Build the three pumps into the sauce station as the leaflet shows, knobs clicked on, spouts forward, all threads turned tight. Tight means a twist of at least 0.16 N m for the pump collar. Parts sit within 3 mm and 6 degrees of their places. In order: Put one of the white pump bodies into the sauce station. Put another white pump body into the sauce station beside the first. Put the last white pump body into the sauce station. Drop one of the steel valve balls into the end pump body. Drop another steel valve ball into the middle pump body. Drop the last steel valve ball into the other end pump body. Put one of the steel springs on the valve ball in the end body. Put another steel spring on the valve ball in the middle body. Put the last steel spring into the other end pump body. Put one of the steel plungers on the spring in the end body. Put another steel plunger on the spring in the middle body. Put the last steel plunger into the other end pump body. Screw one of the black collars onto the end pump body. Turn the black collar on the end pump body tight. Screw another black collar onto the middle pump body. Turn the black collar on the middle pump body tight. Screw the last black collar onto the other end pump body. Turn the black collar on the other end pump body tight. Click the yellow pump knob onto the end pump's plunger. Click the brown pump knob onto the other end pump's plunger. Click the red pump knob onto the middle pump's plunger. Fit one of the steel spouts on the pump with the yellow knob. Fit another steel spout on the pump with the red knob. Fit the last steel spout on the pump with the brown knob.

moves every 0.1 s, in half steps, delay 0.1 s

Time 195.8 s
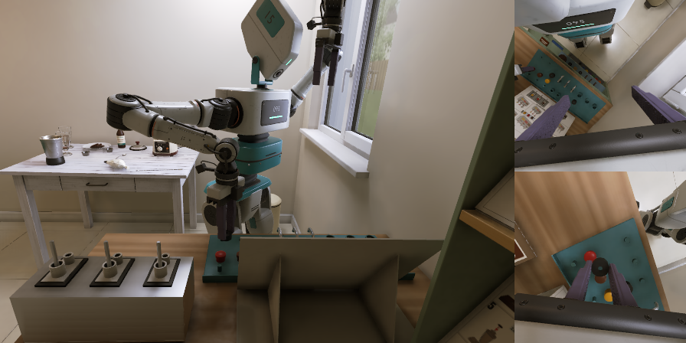C519 R481613426501600500546500589035e410525439 L565501505500600500560500580128e585468569

R432464450500462502500e468486548
R430464450500462502500e473492545
R430466450498464501500e475492543
R432466450498464501500e484494533
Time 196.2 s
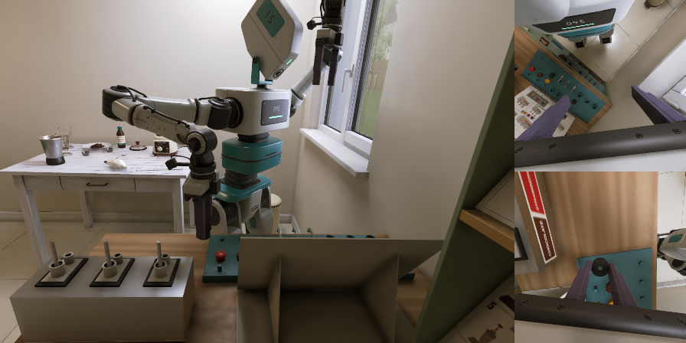C519 R466605415500600501520499598035e402521451 L565501505500600500560500580128e585468569

R432464450500462500500e487498526
R430464450500462500500
R430464450500462502500
R432464450500464502500
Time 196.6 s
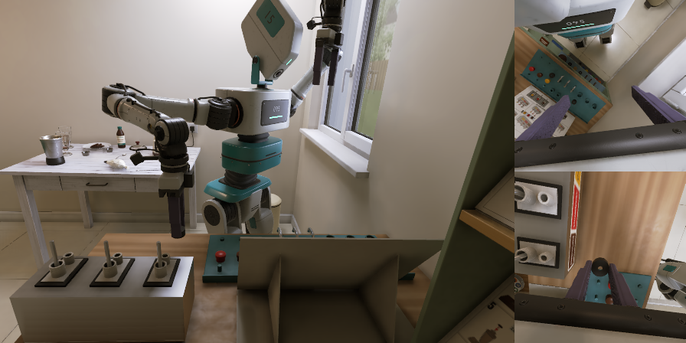C519 R451597404501600500492500600035e399520457 L565501505500600500560500580128e585468569

R432466450500464502500
R432466450498464501500
R431464452498462501500e501506496
R432464450500462502500
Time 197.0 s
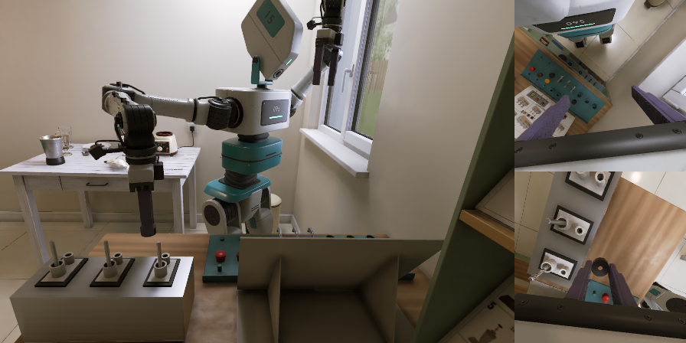C519 R436590393500600500466500594035e398520458 L565501505500600500560500580128e585468569

R432466450500464502500
R432466450500464502500
R432464450498462501500
R432464450498464501500
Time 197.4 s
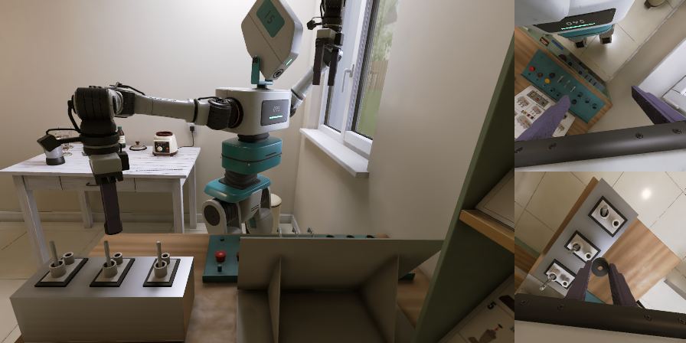C519 R421582382500600501441500581035e400520454 L565501505500600500560500580128e585468569

R434466451500466502500
R443472457500470502500
R455478466498474501500
R468484478498482501500
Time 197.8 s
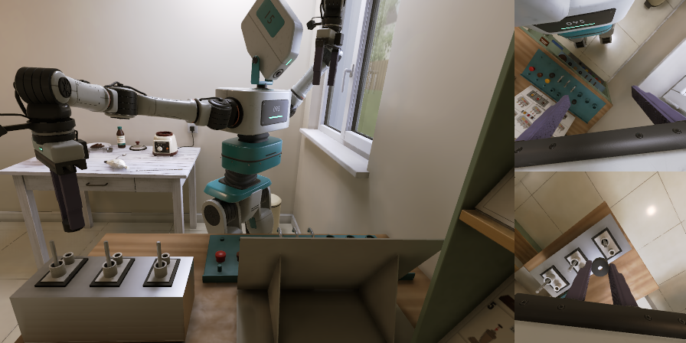C519 R407574372501600501423500563035e405520446 L565501505500600500560500580128e585468569

R482492487500490502500
R491496494
hold
hold
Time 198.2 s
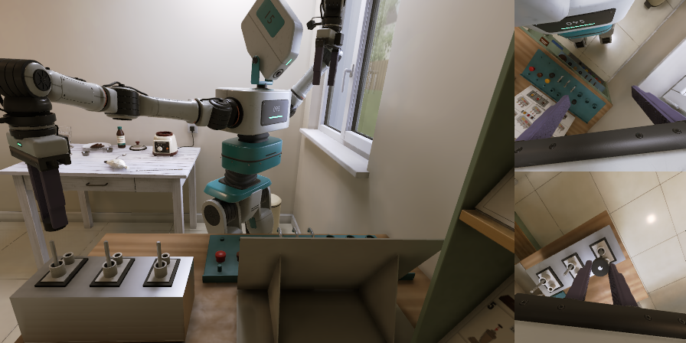C519 R403572369500600500417500556035e408520442 L565501505500600500560500580128e585468569

hold
R497514495
R492526490
R493532488
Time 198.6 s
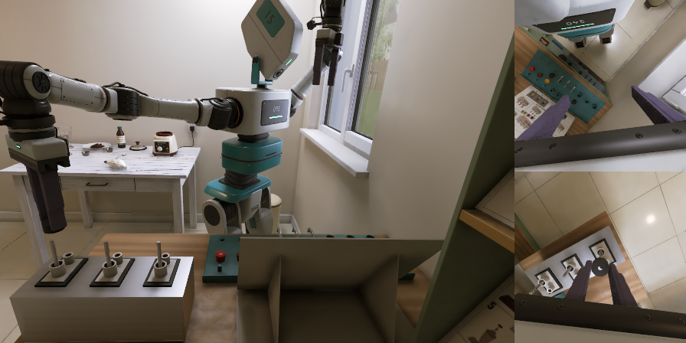C519 R402574368500600500417500556035e408521442 L565501506500600500560500580128e585468569

R494534490
R498530493
R499526498
R500524500
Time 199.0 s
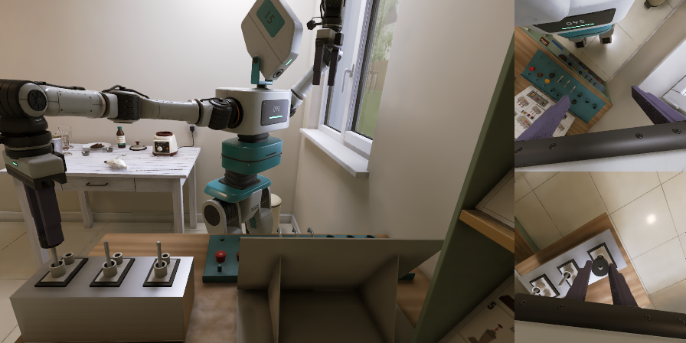C519 R401581367500600500417500556035e409522441 L565501505500600500560500580128e585468569

R500524502
R500532500
R500542500
R500540500
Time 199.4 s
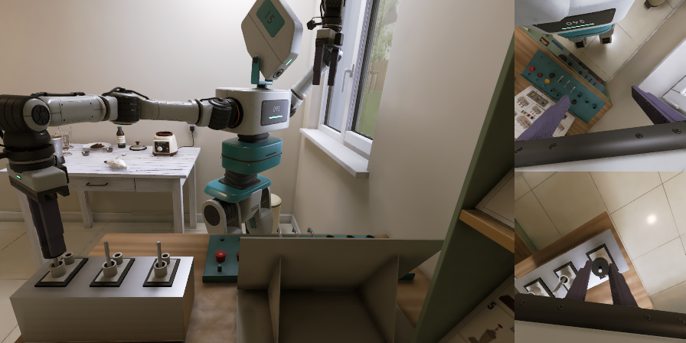C519 R401588367500600500417500556035e408523441 L565501506500600500560500580128e585468569

R500530500
R500520500
R500512498
R500506498
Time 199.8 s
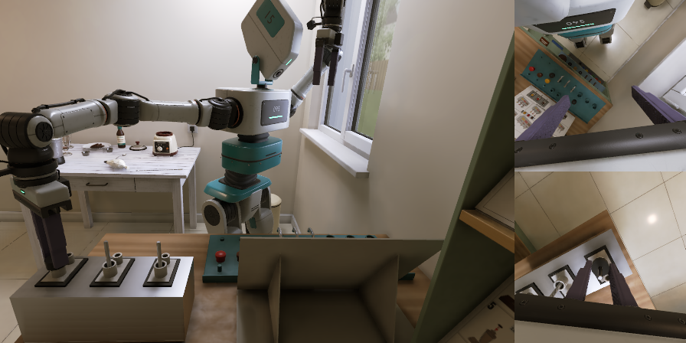C519 R401594367500600500417500556035e408524442 L565501506500600500560500580128e585468569

hold
hold
R500502500500542500500
R500502500500586500500
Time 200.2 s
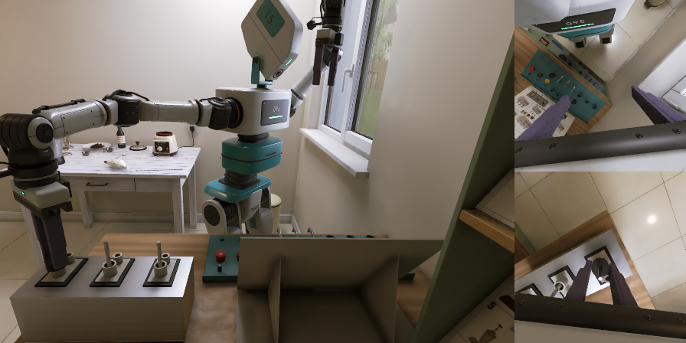C519 R401594367500600500419500559035e408524441 L565501506500600500560500580128e585468569

R500502500500602500500
R500502498500604500500
R502502499500604500500
R502502499500602500500
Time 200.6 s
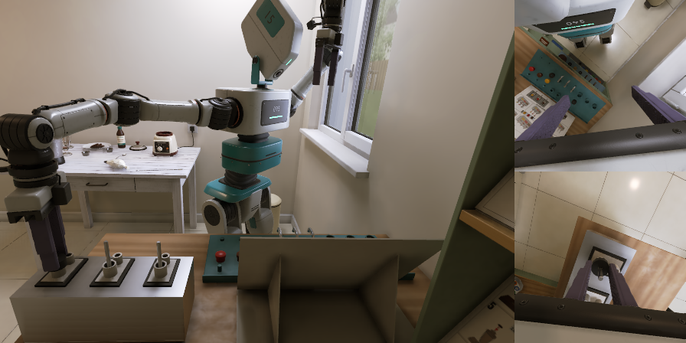C519 R401594367500600500483500598035e409524441 L565501506500600500560500580128e585468569

R500502498500602500500
R500502498500602500500
R500502498500602500500
R500502498500604500500e500508498
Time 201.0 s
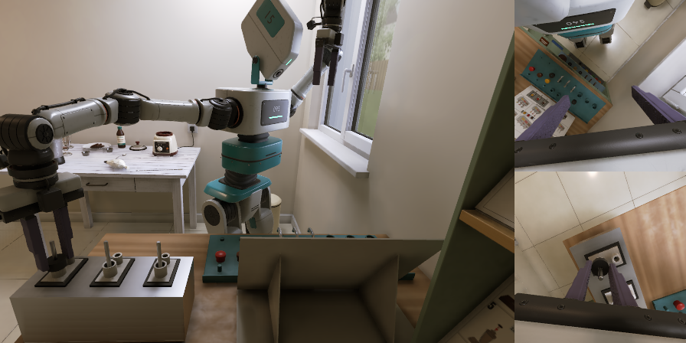C519 R401594366500600500556500583035e409523441 L565501506500600500560500580128e585468569

R500502498500604500500
R500502500500602500500
R500502500500602500500
R500502500500604500500
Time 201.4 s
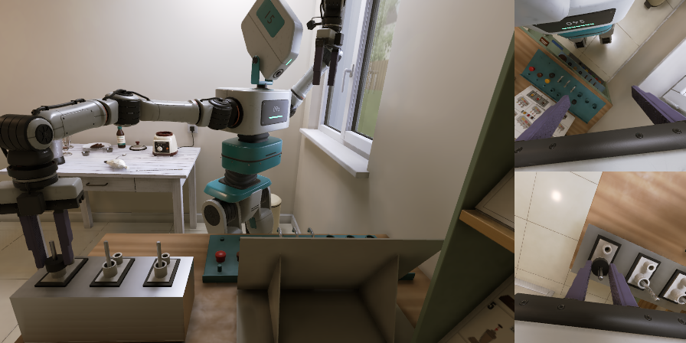C519 R401594366500600500598500520035e409524441 L565501506500600500560500580128e585468569

R500502500500604500500
R500502500500602500500
R498502500500602498500
R498502500500602498500
